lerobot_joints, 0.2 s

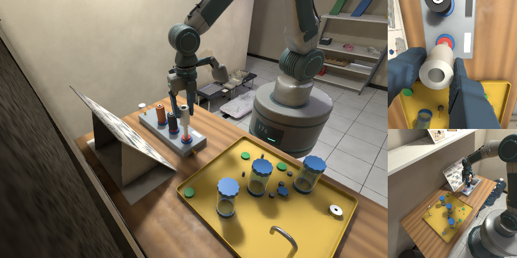R joints 16 22 107 0 51 -91, 516 -142 177, 0 0 -100, -97 26 0, 37. Torso joints 142. Base. Camera 857 328 569, -47 -61 -64, -77 63 -4
{"j1.pos": 16.1, "j2.pos": 21.6, "j3.pos": 107.1, "j4.pos": -0.3, "j5.pos": 51.1, "j6.pos": -91.0, "grip.pos": 41, "t1.pos": 142.0, "forward.pos": 0.0, "left.pos": 0.0, "turn_left.pos": 0.0}

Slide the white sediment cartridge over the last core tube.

{"j1.pos": 16.2, "j2.pos": 23.0, "j3.pos": 108.0, "j4.pos": -0.3, "j5.pos": 48.8, "j6.pos": -91.1, "grip.pos": 0, "t1.pos": 142.0, "forward.pos": 0.0, "left.pos": 0.0, "turn_left.pos": 0.0}
